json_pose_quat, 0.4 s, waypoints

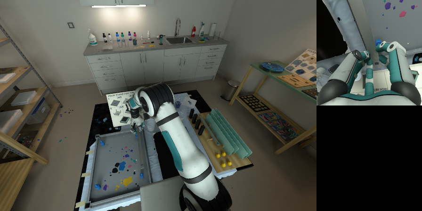R 592 187 114, -13 -7 -99, 95 29 -14, 18, tips 0 -8 147, 32 -5 145, 23 23 144, -6 9 148, -5 0 145. Base. Camera 24 169 914, 70 -16 -70, -23 -97 0
{"arm": {"position": [0.592, 0.187, 0.114], "rotation": [0.031, -0.593, -0.802, 0.065], "gripper": 0.018, "thumb": [0.000, -0.008, 0.147], "index": [0.032, -0.005, 0.145], "middle": [0.023, 0.023, 0.144], "ring": [-0.006, 0.009, 0.148], "little": [-0.005, 0.000, 0.145]}, "base": [0.000, 0.000, 0.000]}

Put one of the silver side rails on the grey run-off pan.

{"arm": {"position": [0.565, 0.204, 0.093], "rotation": [0.032, -0.593, -0.802, 0.063], "gripper": 0.017, "thumb": [0.000, 0.019, 0.126], "index": [-0.004, 0.002, 0.124], "middle": [-0.001, -0.002, 0.125], "ring": [0.016, -0.023, 0.114], "little": [0.026, 0.008, 0.116]}}
